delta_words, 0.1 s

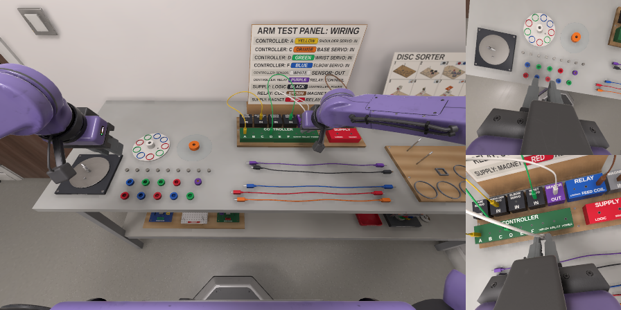R 259 471 494, 1 84 55, 100 0 -1, 11. L -291 350 296, 0 93 37, 100 0 0, 21. Head 0 52. Camera 595, 0 78 62, 100 0 0

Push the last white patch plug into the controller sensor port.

R down 34 away 38 tipaway 1 close 11 L right 0
